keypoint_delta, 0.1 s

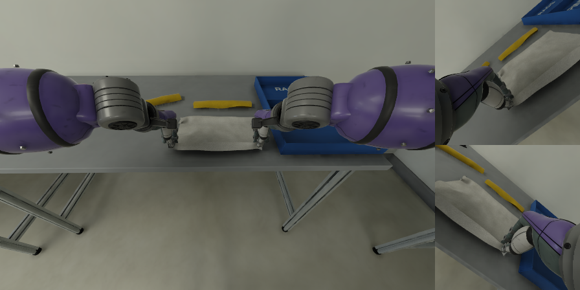R 125 331 340, 0 100 4, -10 -4 99, 0, tips 15 38 126, 22 51 126, 4 49 126, -12 47 122. L -136 331 338, 0 100 4, -10 4 -99, 0, tips 15 -39 125, 22 -52 126, 3 -50 125, -12 -47 122. Base. Head 0 46. Camera 1239, 0 72 70, 100 0 0

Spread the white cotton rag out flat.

R501478514499499506499498506t501513495i499493497m500495498r500501500 L499477513501501506501500506t501487496i499508497m500502499r500499500 E500499
